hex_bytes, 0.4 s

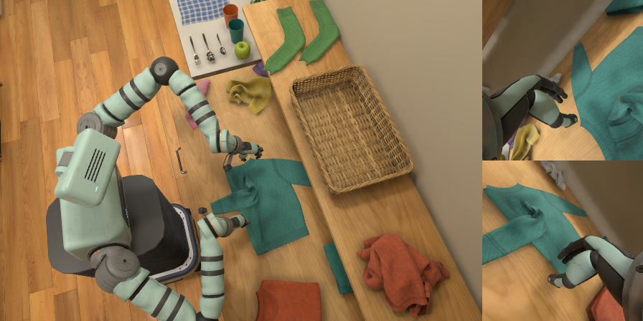R -64 1232 249, -10 99 -5, 91 11 41, 34, tips 13 16 104, 18 63 105, 4 62 105. L -6 1184 495, 1 100 0, -96 1 -27, 35, tips 13 -15 104, 18 -63 105, 3 -63 105. Base. Camera 2130, -3 93 38, 100 4 0

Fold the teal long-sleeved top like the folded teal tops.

AB96F08D76F27FE7D594180080080080080080080080080065C80E75E7F07FF8E990F800800800800800800800800800800800800
